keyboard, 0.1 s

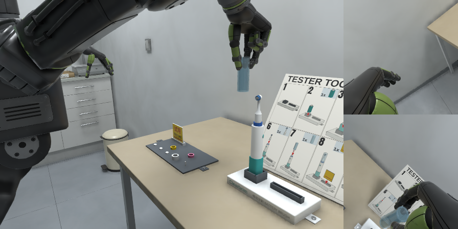R 173 58 617, 0 100 0, 76 0 65, 20, tips 15 28 124, 23 64 125, 5 63 125, -10 42 56, -22 42 51. L -350 127 1187, 0 100 0, -85 0 -53, 96, tips 15 12 123, 21 -106 124, 4 -106 125, -13 -107 122, -28 -104 102. Base. Camera 379, -1 28 96, 100 5 0

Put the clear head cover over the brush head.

R> d8 r6 s9 x15
